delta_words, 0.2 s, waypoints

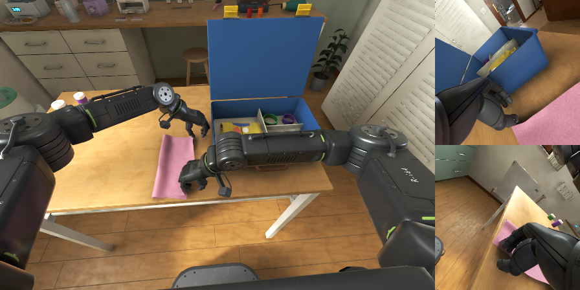R -68 501 234, 0 100 0, -100 0 8, 21, tips 12 22 104, 18 56 106, 4 56 105, -11 57 102, -23 59 92. L -71 501 442, 0 100 0, -99 0 -16, 22, tips 12 -22 104, 18 -56 105, 4 -57 106, -11 -57 102, -23 -59 92. Base. Camera 541, 0 79 62, 100 0 0

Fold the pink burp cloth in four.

R left 4 up 15 tipaway 0 open 1t500500500i500500500m500500500r500500500l500500500 L left 5 up 14 open 1t500500500i500500500m500500500r500500500l500500500 B500500500
